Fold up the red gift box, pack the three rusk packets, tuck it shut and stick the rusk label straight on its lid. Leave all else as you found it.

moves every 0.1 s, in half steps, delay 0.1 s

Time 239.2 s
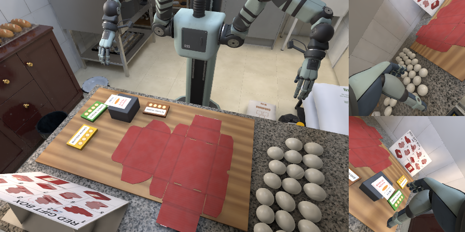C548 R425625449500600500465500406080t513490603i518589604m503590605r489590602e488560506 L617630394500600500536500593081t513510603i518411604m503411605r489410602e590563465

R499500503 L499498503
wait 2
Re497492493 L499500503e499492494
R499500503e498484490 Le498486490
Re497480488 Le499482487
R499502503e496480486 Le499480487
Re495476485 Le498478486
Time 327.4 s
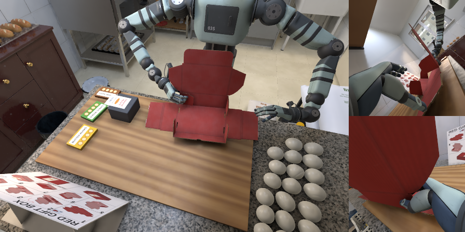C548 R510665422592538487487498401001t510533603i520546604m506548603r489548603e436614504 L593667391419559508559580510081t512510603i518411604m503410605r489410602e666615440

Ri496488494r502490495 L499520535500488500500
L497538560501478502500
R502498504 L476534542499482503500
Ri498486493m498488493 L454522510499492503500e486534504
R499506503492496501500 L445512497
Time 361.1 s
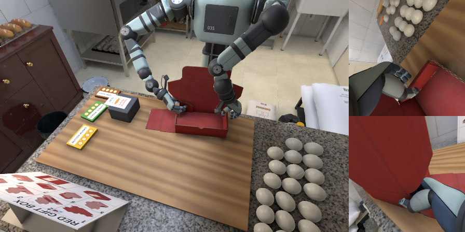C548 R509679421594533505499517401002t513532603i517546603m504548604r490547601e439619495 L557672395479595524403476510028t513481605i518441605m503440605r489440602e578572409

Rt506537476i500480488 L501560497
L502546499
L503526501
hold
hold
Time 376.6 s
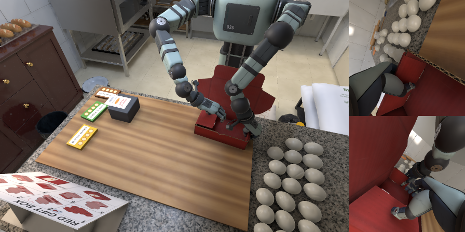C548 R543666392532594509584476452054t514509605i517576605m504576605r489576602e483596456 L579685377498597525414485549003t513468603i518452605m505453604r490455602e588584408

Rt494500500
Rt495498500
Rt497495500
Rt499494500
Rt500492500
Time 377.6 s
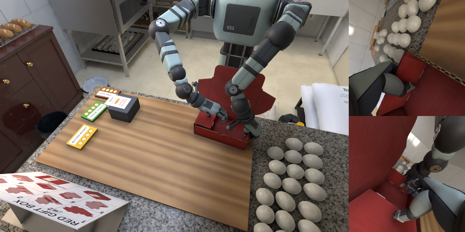C548 R543667392535593507583472452059t509505604i517576605m504576605r489576602e482598457 L579685376497597525414485549003t513468603i518452605m505453604r490455602e588583408

Rt504493500
R498494505501502497500t504491500i500502500m500502500r500502500
R491470514498502492500t504491499 L501504502
R479442520494504485500t503493499m500502500r500502500 L502506504
R462418531491510480500 L502508504
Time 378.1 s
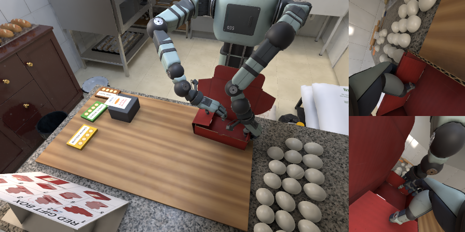C548 R542663393539592505581468451069t513496604i517578605m504578605r489578602e480597459 L579685376497597525414485549003t513468603i518452605m505453604r490455602e588583408

R446414540490512476500t501500500
R424434549486514474500t500503501e435508598
R408466553486514474500t499505501e445522606 Lt502463476
R402492554486512474500t498505501e461532600
R412518547486512474500
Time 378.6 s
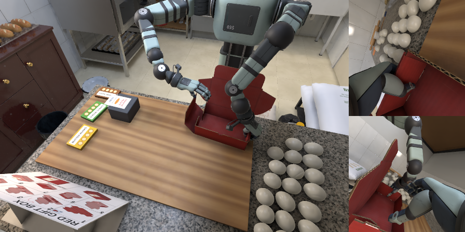C548 R523647405558581489565446447068t514497604i517578605m504578605r489579602e463596483 L579685376497597525414485549003t513468603i518452605m505453604r490455602e588583408

R430562535487512475500t499503500
R455582522490508481500
R479556511494504489500t500501500
R496516502
L502508504
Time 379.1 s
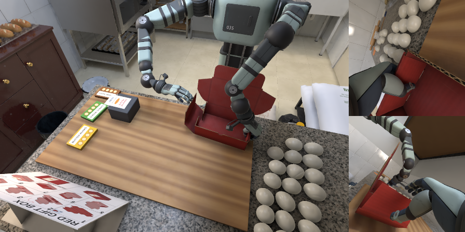C548 R510659412569568477551431449065t513500605i517578605m504578605r489579602e462608495 L579685376497597525414485549003t513468603i518452605m505453604r490455602e588583408

hold
R498510496499500498500t500502500i500498500m500498500r500497500
R486542482495502491500t500504500i500496500m500495500r500496500
R486572474492504486500t500504500i500496500
R508580477492506486500t500507500i500496500m500498500
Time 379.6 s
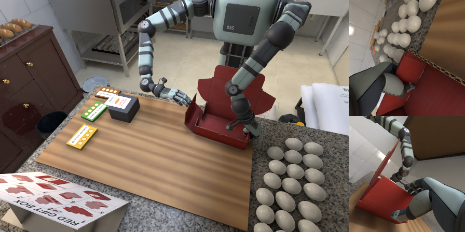C548 R507667408573563474546426451059t513503605i517575605m504576605r489575602e466617490 L579685376497597525414485549003t513468603i518452605m505453604r490455602e588583408

R533568480494508489500t500506500r500496500
R549542481497504495500t500508500i500495500m499497500r500499500
R552516479499498498500t500498500i500501500m499498500
R545494483500490500500
R540482486501486502500
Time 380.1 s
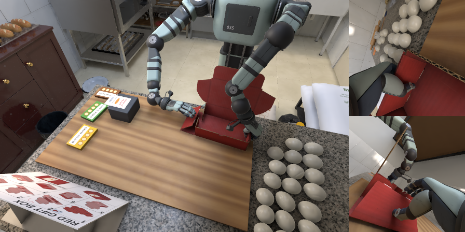C548 R516676404576559472542423453053t512506605i517572605m503573605r489573602e473627485 L580685376498597525414485548003t513468603i518452605m505453604r490455602e588583408

R535478488505484509500t500499500
R536478490508482516500
R536484487510482522500
R538490487511484526500
R538496487512488527500
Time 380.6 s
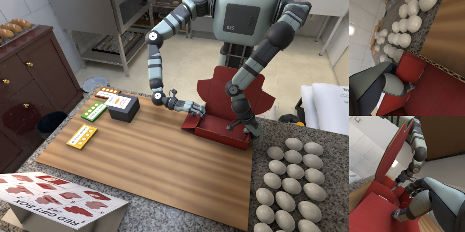C548 R526672400569571489561434456056t512504605i517574605m503573605r489574602e474615474 L580685376498597525414485548003t513468603i518452605m505453604r490455602e588583408

R533500489511492526500 Lt501463476i498527484
R518500495506496515500
R509500500t500501500
hold
Rt501501500
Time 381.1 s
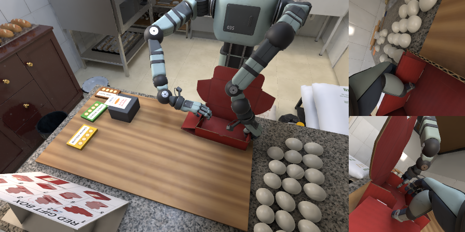C548 R530672399560580495570445455057t512504604i517574605m503573605r489574602e474609469 L579685376497597525414485549003t513468603i517452605m505453604r490455602e588583408

R498492501t501503500i500498500m500498500r500497500
R488468499498500496500t500502500i500499500m500499500r500496500
R471446502496500493500t501515499i500492500m500495499
R452436512496506488500t502531494i500482498m500491498e469488544
R432444525494514485500t503540488i500476496m500487498
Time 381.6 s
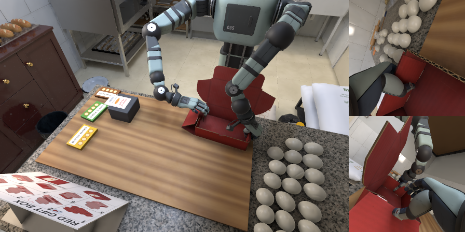C548 R524663400564577493566440455037t513517604i517566605m503569604r489570602e470606474 L579685376497597525414485549003t513468603i517452605m505453604r490455602e588583408

R415476536492520484500t499492501i500503500m500501501 L498508505
R413516537491522482500
R433552527491522482500
R458564515492518486500
R486542508496510493500
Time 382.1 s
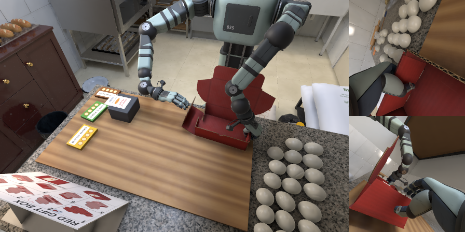C548 R506666407571566476549429450044t513512605i517568605m503569605r489570602e465613488 L579685376498597525414485549003t513468603i517452605m505453604r490455602e588583408

hold
hold
hold
R499494503494508492500 L500504504502500504500
R497488506487516484500 L502502504503500505500
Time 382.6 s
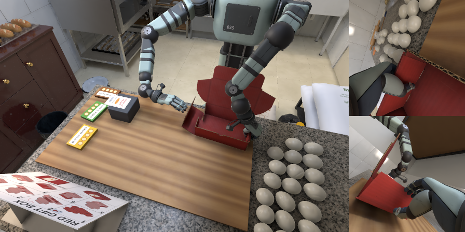C548 R505669407572564472545427449047t512510605i517569605m503570605r489570602e467618489 L579685376497597525414485549003t513468603i517452605m505453604r490455602e588583408

R498488508485516481500 L504502503506502511500
R501488506487514480500 L505502502507502517500
R507492501487510480500 L507502501508500519500
R512494498485504481500 L509502500508500519500
R519498497485502481500 L507504501508500516500
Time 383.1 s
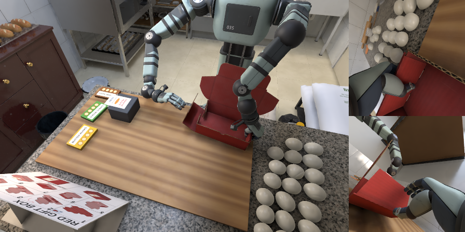C548 R505666407577546456525414455047t512509605i517569605m503570605r489570602e470627496 L580685376486595530416473548003t513468603i517452605m505453604r490455602e595580404

R520500496485502481500 L507504501508500514500
hold
R506500499498500496500 L504502503t501463476r500503499
hold
hold
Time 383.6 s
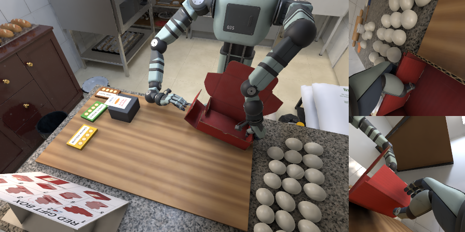C548 R507666407581533452515409462047t512509605i517569605m503570605r489570602e477636494 L580685376479592533419465547003t513469603i517453605m505453604r489455602e601578402

R520498494498496496500
R536498487497490495500
R542498485497488495500
R535496486499488498500
R527498490501488502500 L502502504498500496500
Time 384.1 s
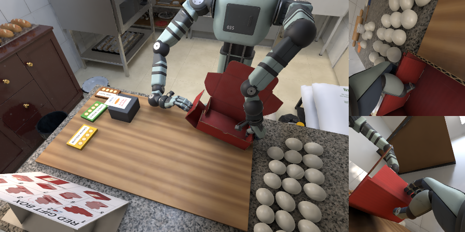C548 R514666404586530458514408465047t512509605i517569605m503570605r489570602e480638490 L580685376479592533419465546003t513469603i517453605m505453604r489455602e601578402

R518502495504488507500 L499502503495500491500
R512506496507488512500 L497502504494500489500
R512508496508490514500 L497502504494500489500
R515510494507490517500 L499502503496500488500
R521512493507488517500 L499502503496500488500
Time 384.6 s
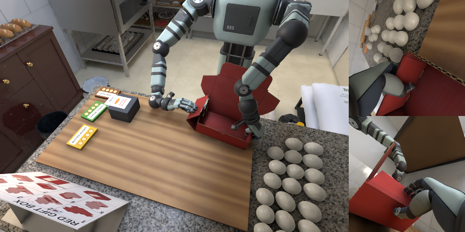C548 R518668402587539468526411462047t512509605i517569605m503570605r489570602e480635484 L580685376487595529416474548003t512469603i517453605m505453604r489455602e596580404

R523516492509488520500 L497502504495500487500
R525516491510488522500 L497502504494502489500
R528508489511488526500 L497504504495502491500t501463476r501505498
R531500490512490527500 L499506503497500495500
R529498491511492526500 L499508503
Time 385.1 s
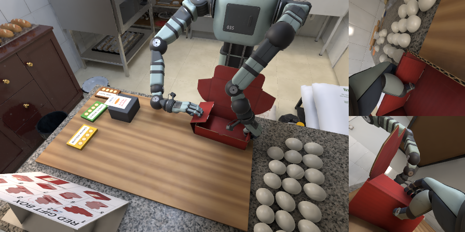C548 R524672400579558482548422459048t512508605i517569605m503570605r489570602e478626477 L579685376498597525414486549003t512468603i517452605m505453604r489455602e588583408

R528498492510494524500t501501499 L501510502500500500500
R529502491510494522500
R525506491508494519500
R515504494504498512500
R508500498
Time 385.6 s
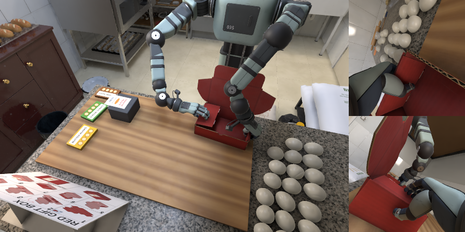C548 R529673398566574492564437456049t513507604i517569605m503570605r489570602e476613469 L579685376499597525414486549003t512469603i517453605m505453604r489455602e587584408

hold
Rt500503501
R507500501500500500500
R510502502504500507500
R513506502507498512500
R514510501508498516500t501504501e502484490
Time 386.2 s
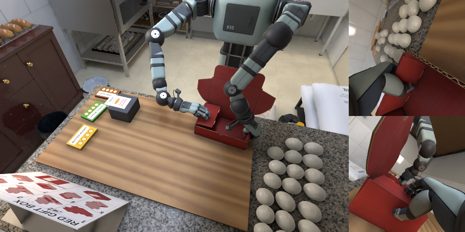C548 R529673398564576492566440455049t512508604i517569605m503570605r489570602e475611469 L579685376499597525414487549003t512468603i517453605m505453604r489455602e587584408

R516510500509498518500
R513510500508496519500
R513514500509494518500t501503500i500499500m500499500
R513518500509494518500t501508500i500496500m500497500r500499500
R512520498509496518500
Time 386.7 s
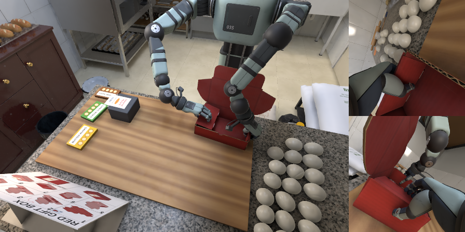C548 R530675398551586500576455454050t513507605i517569605m504571605r489571602e476604465 L579685376499597525414487549003t512468603i517453605m505453604r489455602e587584408

R511520499509496518500
R511518499509494520500
R509520500508496519500t499507499
R509514500506496515500m500499500r500499500
R509508500503498510500i500499500
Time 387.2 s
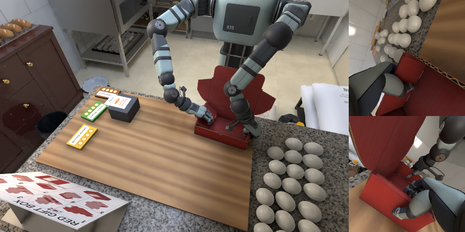C548 R531678398535593508585472454046t514508605i517565605m504569605r489570602e480599459 L579685376499597525414486549003t512469603i517453605m505453604r489455602e587584408

hold
Rt499504500i501500500
Rt499502500i500501500
R506504499502498499500t499506500i500499500r500499500
R504506500502498504500t499512499i500495499m500498499r500498500
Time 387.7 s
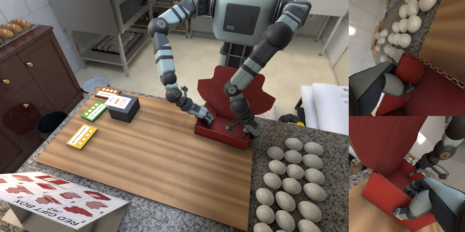C548 R531679398530595510586477455046t513508604i518566605m504568605r489569602e481597458 L579685376499597525414486549003t512469603i517453605m505453604r489455602e587584408

R501510502503498510500t499516498i500492499m500495499
R499512503504498512500t499517498i500492499m500494499r500498500
R499512503504496512500t499516498i500491499m500493500r500498500
R499516503505496513500t499516497i500490498m500493499r500498500
R499518503506496515500t499515497i500490498m500493499r500498500
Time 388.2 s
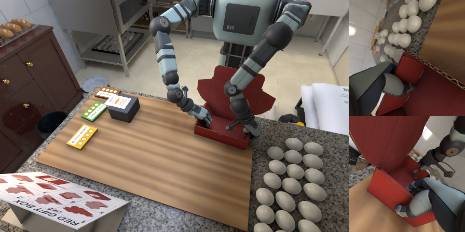C548 R529682399519597514589489457029t513519603i518559604m504562604r489566602e485594455 L579685376499597525414486549003t512469603i517453605m505453604r489455602e587584408

R501518502506496515500t499515497i500490498m500494499r500497500
R500516500507496512500t499515497i499491499m500495500
R502512499504498507500t500515497i499491499m500496500r500497500
R499510503t500516496i499490498m500496500r500497500
R497512504499502498500t500519495i500488497m500494499r500497500 L499510503
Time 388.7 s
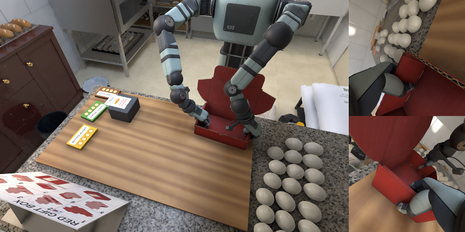C548 R528684399510598518591499459018t513524603i517554604m504556604r489563602e488592452 L579685376498597524414486549003t512469603i517453605m505453604r489455602e587584408

R496512502500502496500t500520493i500487496m500493498r500497500
R496512502500502496500t500521493i500486496r500497500
R497512504498500496500t500521492i499485495m500492497r500497500
R496512505498500496500t500522492i499484495r500497499
R496512505500502496500t500522491i498483494m500491497r500496499
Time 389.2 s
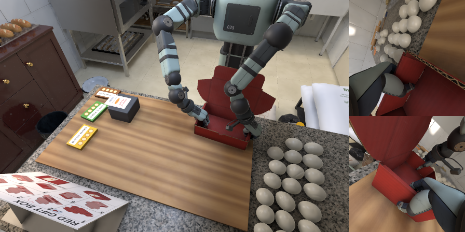C548 R528684400514598516591494458017t514525603i518555605m503556605r489558602e486593453 L579685376498597525414486549003t512469603i517453605m505453604r489455602e587584408

R496512505500502496500
R496512505498502496500t500524490i499481493m500490496
R495510503498502496500
R495510503500502496500t501524490i500480492m501489495r501497500
Rt501525489m501488495
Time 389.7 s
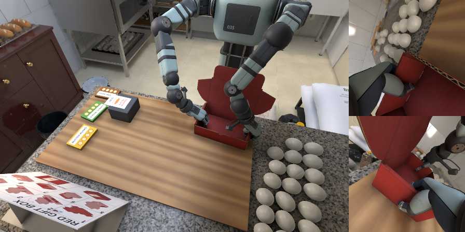C548 R527684400517597514590490458016t513527603i519555605m503556605r489557601e485594454 L579685376498597525414486549003t512469603i517453605m505453604r489455602e587584408

Rt501525489i498479491r501496499
Rt501526488r500496499
hold
Rt501527488i498479491m500489495r500496499
Rt501528487i498478491m500487495
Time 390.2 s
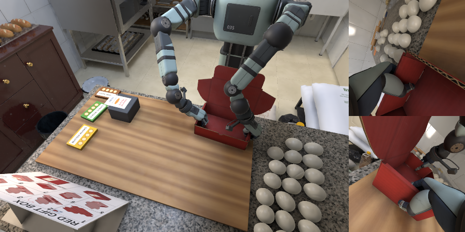C548 R527684400518597514590490457011t514529602i519552604m504553604r490555601e484595455 L579685376499597525414486549003t512469603i517453605m505453604r489455602e587584408

Rt502529486i499478490r500497499
Rt503529485i502479490m501489495r500497500
Rt503528485i502479490m501490495
Rm500489495r500498500
R504504500501500502500t503529483i500478489r500497500
R504500500502500504500t503531482r500497499
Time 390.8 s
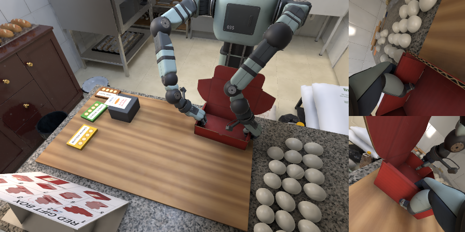C548 R526684400518597515590490457003t513532602i517548604m504549603r490550601e484595455 L579685376499597525414487549003t512469603i517453605m505453604r489455602e587584408

R504500500502500504500
R504500500501500502500m502489494r500496499
R504500500501500502500
Lt503463477i498527484
hold
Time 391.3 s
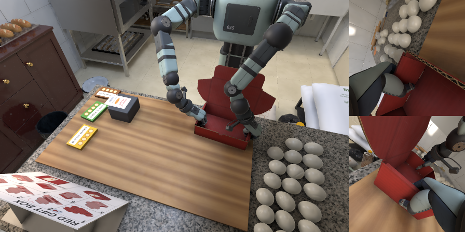C548 R526684400515598516590493457003t513532602i518547604m504548603r489549601e485593454 L579685376499597525414487549003t512469603i517453605m505453604r489455602e587584408

hold
R503508501
R503514501
R503520501501500502500
R503526501t502532481r501496499 L499510503
Rt505534478i498480490m500492497
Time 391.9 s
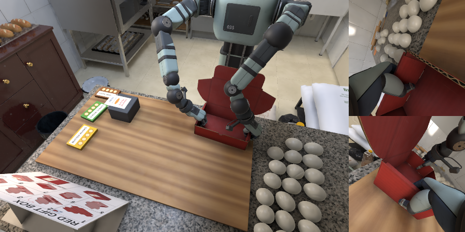C548 R526684400514598516590494458003t514531603i518547604m504547602r489548601e486594454 L579685376499597524414487548003t512469603i518453605m505453604r489455602e587584408

R502526504503500501500
hold
hold
R504522503 L499506503t501470485i498520490m500508496r501503499
R504518503 L500502504t499489496i499507497m500503499r500501500
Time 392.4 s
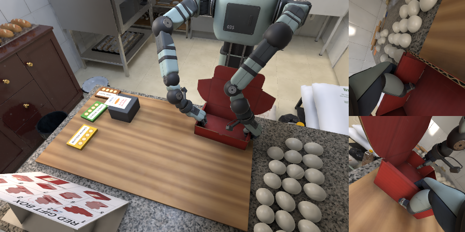C548 R526684400514598516591494458003t515532602i518547604m504548603r490548601e486594453 L579685376499597524414487549003t513469604i518453605m505453604r489455602e587584408

L502500504501500502500t500501500i500499500m500499500r500499500
hold
Lt499501500r500499500
Li500500499m500499500r500499500
L500500500t499502500i500498500m500497500r500497500
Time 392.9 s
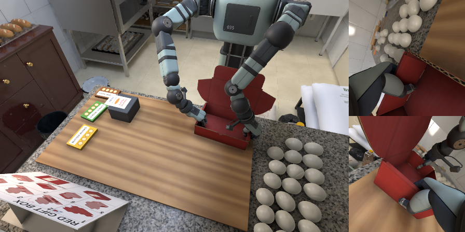C548 R526684400514598516591494458003t515532602i518547604m504548603r490548601e486594453 L579685377498597525414486548008t513471604i518450605m505452604r489453602e588583408

L500496500501498502500t499507500i500493500m500492500r500491500
L503472501505488509500t499511500i500489500m499487500r500488500
L504444500508482514500t500512500i499487500m499487501
R505518504 L501420488509496513500t500508500i499492500m499492501r500491500
L496410475507518510500i499497500m499498501
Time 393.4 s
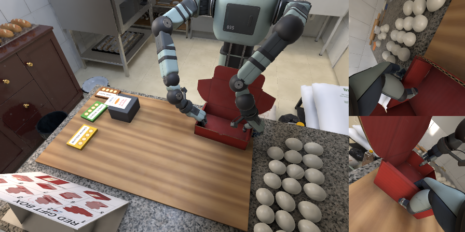C548 R526684400514598516591494458003t515532602i518547604m504548603r490548601e486594453 L579677377489596528411478541031t512482604i518438605m504438605r489442602e592577406

L493418461502546508500
L495436448498568508500i500501500
L506456438494584510500
L518470436491592514500
L527482440491594514500
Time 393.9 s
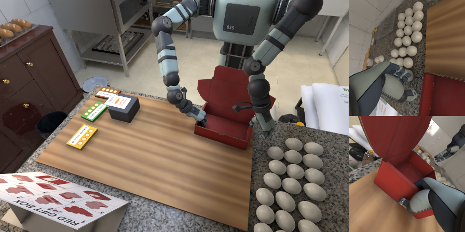C548 R526684400514598516591494458003t515532602i518547604m504548603r490548601e486594453 L579659364498595530450473582035t512485604i517437605m503438605r489437602e599560408

L530486446491594514500
L523492463492594515500
L515496481493596517500
L508502502497596520500
L501504520501594522500
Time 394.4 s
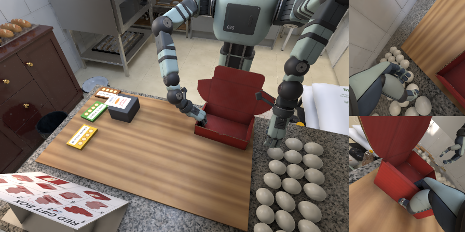C548 R526684400514598516591494458003t515532602i518547604m504548603r490548601e486594453 L584656354507598520536479591035t512485604i517437605m503438605r489437602e619552406

L496508536501594522500
L495510546502596521500
L491512550505594522500
L487514552508594523500
L484520559509594520500
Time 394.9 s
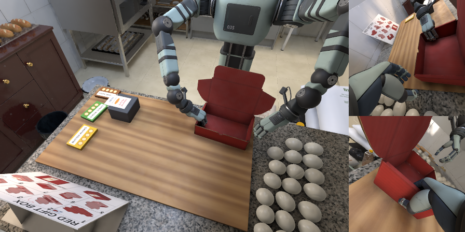C548 R526684400514598516591494458003t515532602i518547604m504548603r490548601e486594453 L582658365503598517596493528035t512485604i517437605m503438605r489437602e633558402

L479528563509592520500
L483542550508572516500
L494556531506548511500
L500568516503528505500
L500574509501512502500
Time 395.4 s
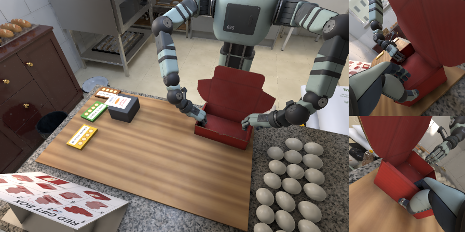C548 R526684400514598516591494458003t515532602i518547604m504548603r490548601e486594453 L579669377501598522593507463035t512485604i517437605m503438605r489437602e628574397

L499568503
L500554500
L500532500500500500500
hold
L500500500
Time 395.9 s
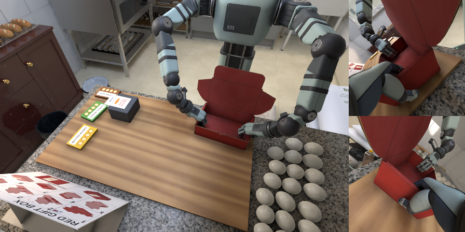C548 R526684400514598516591494458003t515532602i518547604m504548603r490548601e486594453 L579683378502597522591508460035t512485604i517437605m503438605r489437602e625588395

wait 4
L499500498
hold
hold
hold
L500504500t500497500i500503500m500504500r500504500
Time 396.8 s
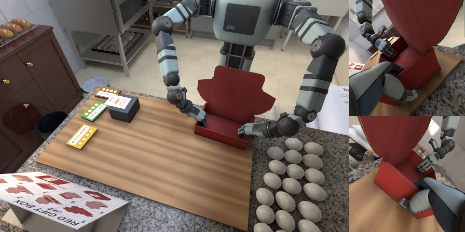C548 R526684400514598516591494458003t515532602i518547604m504548603r490548601e486594453 L579682377502598522591508460035t512485604i517437605m503438605r489437602e625588395

L500508500t500495500i500504500m500505500r500505500
L500508500i500504500m500505500r500505500
L500506500t500496500i500504500m500506500r500505500
Lt500497500i500504500m500505500r500505500
Lt500497500i500504500m500506500r500505500
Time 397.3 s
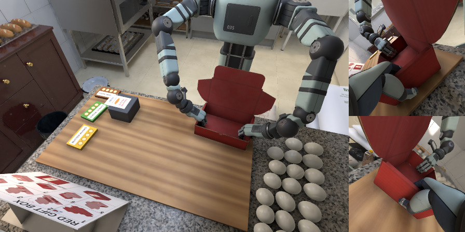C548 R526684400514598516591494458003t515532602i518547604m504548603r490548601e486594453 L579684377502598522591508460024t512480604i517442605m503444606r489443602e625590395

L501500502t500497500i500504500m500506500r500506500
Lt500496500i500504500m500506500r500506500
Lt500496500i500504500m500506499r500506500
Lt500496500i500505500m500506499r500506500
Lt500501500i500505500m500505500r500506500
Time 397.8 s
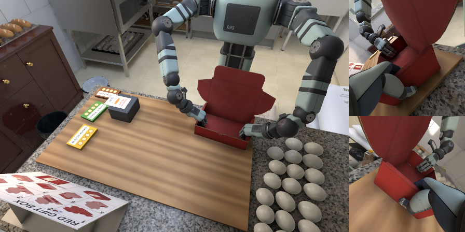C548 R526684400514598516591494458003t515532602i518547604m504548603r490548601e486594453 L579684377502598522591507460012t513475604i517448605m503453605r489452602e625590395

Lt500501500i500505500m500505500r500505500
L500502500i500505500m500499500
L500504500i500505500
L502508499i500505500
L502512499499500498500t502482494i500508496m501507497r501504498
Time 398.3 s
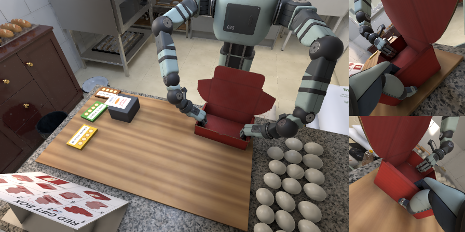C548 R526684400514598516591494458003t515532602i518547604m504548603r490548601e486594453 L578685377501598522591508460009t512477605i517456606m503454605r489456603e625591395

L501516502t504466485i499516491m501512495r501506497
L503518501499500498500t506458474i498522485m501515492r502508496
L503516501t506459475m500513493
hold
Lr501507497
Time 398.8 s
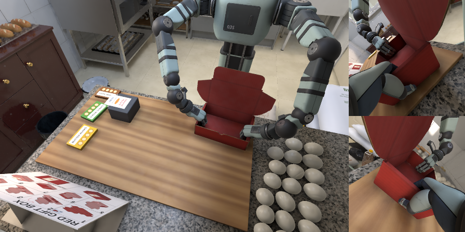C548 R526684400514598516591494458003t515532602i518547604m504548603r490548601e486594453 L578686377502598521591506460003t513473604i518458604m504457604r490457602e624592395

Li498521487m500513493
R502516504
R502510504 L501510502
R504504503 L501504502
R504498503500500500500 L501498502
R503492501 L501492502501500502500
R503486501 L499488503
